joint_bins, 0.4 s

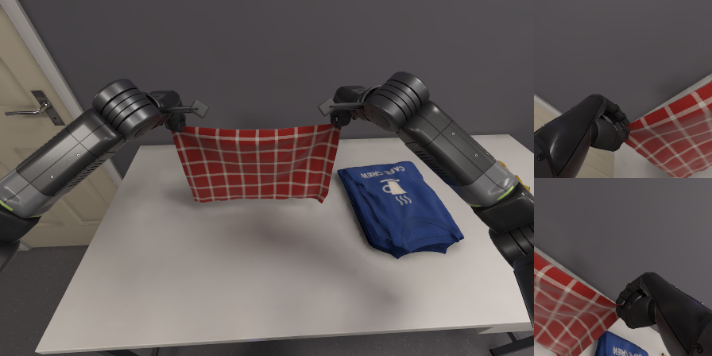R joints 61 41 -45 106 31 -76 44, 594 -206 1153, 37 1 -93, 93 4 37, 0, tips 16 43 122, 21 57 125, 4 54 124, -13 51 122, -28 53 109. L joints 65 38 -53 106 27 -80 53, 593 182 1153, 38 2 -93, -93 -4 -38, 0, tips 16 -44 122, 21 -59 125, 4 -58 125, -13 -54 122, -27 -55 110. Torso joints 391. Base. Head -3 45. Camera 75 -4 1486, 71 -4 -71, -5 -100 0

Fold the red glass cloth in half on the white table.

120 131 127 134 123 131 132 1 128 128 128 128 128 128 128 128 128 128 128 128 128 128 128 121 130 127 133 123 129 132 0 128 128 128 128 128 128 128 128 128 128 128 128 128 128 128 128 128 128 128 128 128
